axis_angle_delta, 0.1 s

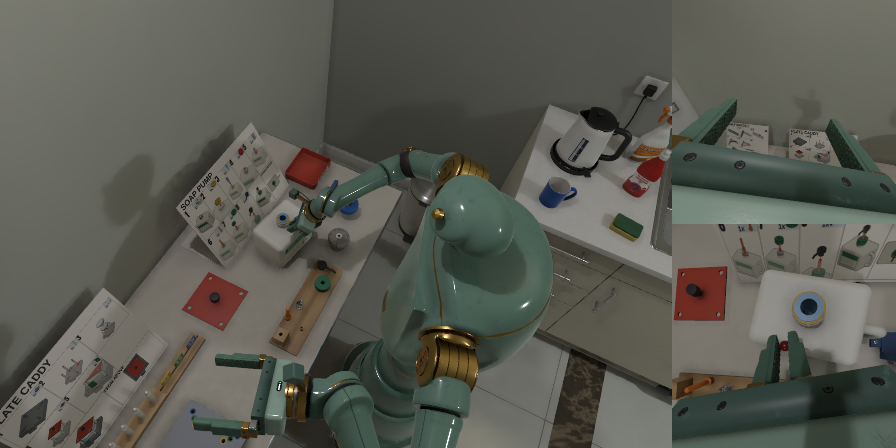R 465 -257 189, 52 -1 -85, -2 -100 0, 12. L 423 411 748, 99 12 -7, 8 -92 -39, 110. Base. Camera 250 591 1578, 5 -54 -84, -98 -20 7

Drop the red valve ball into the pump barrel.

right position: 1.3 -3.2 0.5; rotation: 0.04 0.01 -1.00 1.2; gripper: 0.8
left position: 0.0 0.0 0.0; rotation: -0.33 0.93 0.18 0.2
base: 0.0 0.0 0.0
